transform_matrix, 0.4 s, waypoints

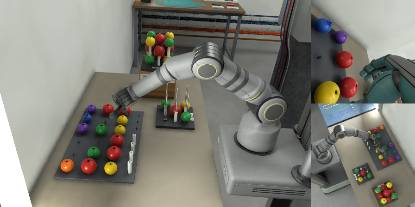R 566 -192 93, -16 -42 -89, 61 -75 24, 53, tips 12 7 105, 18 72 105, 4 72 105. Base. Camera 396 811 747, 3 -85 -53, -100 -6 4
matrix: 0.772 0.614 -0.164 0.566 0.509 -0.752 -0.418 -0.192 -0.380 0.240 -0.893 0.093; gripper: 0.053; thumb: 0.012 0.007 0.105; index: 0.018 0.072 0.105; middle: 0.004 0.072 0.105
base: 0.000 0.000 0.000

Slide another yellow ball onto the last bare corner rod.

matrix: 0.754 0.641 -0.145 0.568 0.538 -0.729 -0.423 -0.190 -0.377 0.241 -0.894 0.045; gripper: 0.052
